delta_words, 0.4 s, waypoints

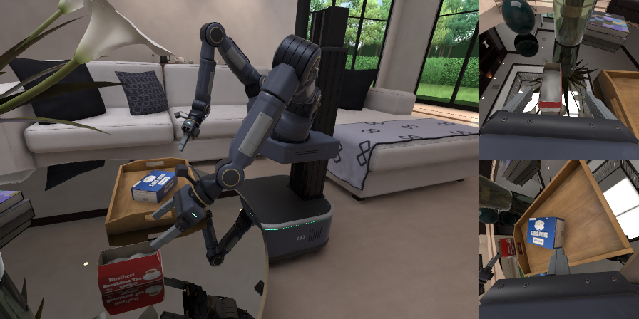R -254 365 1028, -35 74 -57, -4 60 80, 0. L -192 386 492, -78 59 -23, -29 -1 96, 104. Camera 506, 1 37 93, 100 -3 0

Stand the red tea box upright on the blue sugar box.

R right 0 tipaway 0 open 1 L right 10 down 12 near 17 tipnear 1 ccw 3 tipleft 1
